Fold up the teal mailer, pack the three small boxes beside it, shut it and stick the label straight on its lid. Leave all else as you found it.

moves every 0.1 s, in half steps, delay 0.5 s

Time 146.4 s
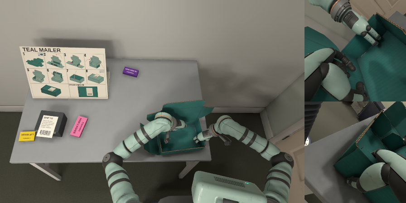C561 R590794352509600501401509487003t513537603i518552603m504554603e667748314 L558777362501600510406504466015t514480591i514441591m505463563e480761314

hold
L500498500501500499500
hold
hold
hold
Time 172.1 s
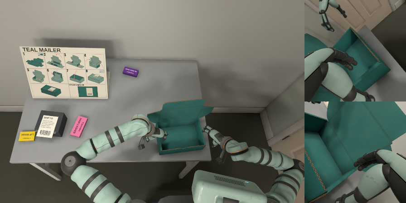C561 R592764346492598518448480583070t512498604i517581605m503581605e677746305 L523763343492600499403492479066t512500605i518421606m503422605e445723301

R534492492496466496500 L418494491501496493500
R533492493496466496500 L434494492500498494500
R533492493496466496500 L451496495501498496500
R534490492496466496500 L475498497
R528492492496470496500
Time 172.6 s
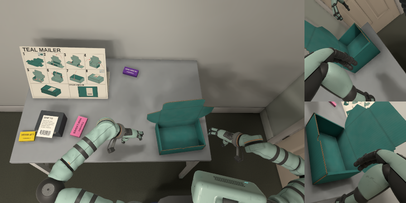C561 R601762344490599510423486563070t512498604i517581605m503581605e687737295 L495761340504600501404504473066t512500605i518421606m503422605e432714276

R517496495499482499500
R506498497
hold
hold
hold
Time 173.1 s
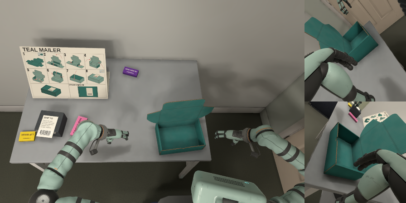C561 R610760342492600504407491535070t512498604i517581605m503581605e691731289 L481760339508600503405509471066t512500605i518421606m503422605e431706266

hold
R501498496 L500498494
R500496494 L499498493
R500496494
hold
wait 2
